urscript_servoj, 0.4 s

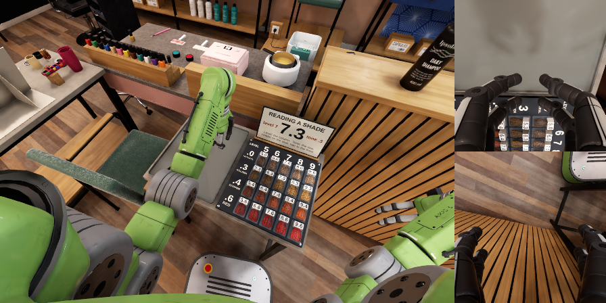R joints 48 -16 77 53 118 150 -20, 357 -504 75, 0 0 -100, 0 100 0, 126, tips 18 -74 147, 18 74 147, -18 74 147, -18 -74 147. L joints -10 0 71 44 114 155 -70, 537 116 111, 0 0 -100, 97 -25 0, 23, tips 19 20 147, 18 -19 147, -18 -19 147, -18 19 146. Torso joints 666. Base. Head 10 56. Camera 102 11 700, 54 10 -83, 18 -98 0
servoj([0.8400, -0.2804, 1.3366, 0.9253, 2.0634, 2.6202, -0.3484]) # right
rq_move(0) # right
set_thumb([0.018, -0.074, 0.147]) # right
set_index([0.018, 0.074, 0.147]) # right
set_middle([-0.018, 0.074, 0.147]) # right
set_ring([-0.018, -0.074, 0.147]) # right
servoj([-0.1755, -0.0040, 1.2471, 0.7743, 1.9960, 2.6981, -1.2272]) # left
rq_move(209) # left
set_thumb([0.019, 0.020, 0.147]) # left
set_index([0.018, -0.019, 0.147]) # left
set_middle([-0.018, -0.019, 0.147]) # left
set_ring([-0.018, 0.019, 0.146]) # left
set_torso([0.666])
set_base([0.000, 0.000, 0.0000])
set_head([0.1811, 0.9824])

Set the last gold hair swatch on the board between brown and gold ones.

servoj([0.8396, -0.2797, 1.3355, 0.9259, 2.0635, 2.6191, -0.3474]) # right
servoj([-0.0526, -0.0602, 1.3060, 0.7657, 2.0070, 2.6851, -1.3389]) # left
rq_move(208) # left
